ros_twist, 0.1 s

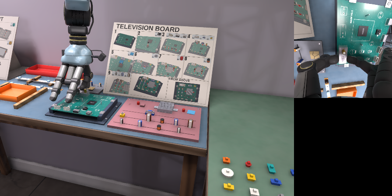R 693 -57 29, -15 1 -99, -98 9 15, 20, tips 0 -23 158, 30 119 162, 0 20 161, -30 115 165. Camera -27 -426 379, 89 14 -43, 16 -99 2

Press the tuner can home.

twist: {linear: {x: 0.000, y: 0.000, z: 0.040}, angular: {x: 0.00, y: 0.00, z: 0.00}}
gripper: {position: 0.021}
thumb: {thumb_x: 0.000, thumb_y: 0.000, thumb_z: 0.000}
index: {index_x: 0.000, index_y: 0.010, index_z: -0.020}
middle: {middle_x: 0.000, middle_y: 0.000, middle_z: 0.000}
ring: {ring_x: 0.000, ring_y: 0.029, ring_z: -0.019}
